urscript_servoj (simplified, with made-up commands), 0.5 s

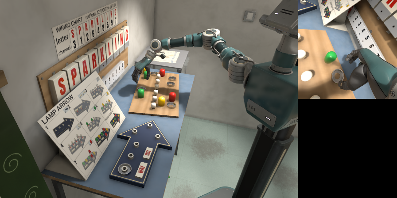R joints 74 110 -90 76 130 -51 -56, 313 -671 97, 1 1 -100, 99 11 1, 65, tips 15 7 124, 24 87 126, 6 87 125, -10 40 66, -22 39 60. Torso joints 702. Base. Camera 809 443 758, -37 -75 -55, -90 42 3
servoj([1.2951, 1.9219, -1.5795, 1.3293, 2.2726, -0.8826, -0.9733])
rq_move(83)
set_thumb([0.015, 0.007, 0.124])
set_index([0.024, 0.087, 0.126])
set_middle([0.006, 0.087, 0.125])
set_ring([-0.010, 0.040, 0.066])
set_little([-0.022, 0.039, 0.060])
set_torso([0.702])
set_base([0.000, 0.000, 0.0000])

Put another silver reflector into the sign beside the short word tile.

servoj([1.3096, 1.9098, -1.6336, 1.2854, 2.3101, -0.8590, -1.0155])
set_little([-0.021, 0.039, 0.060])
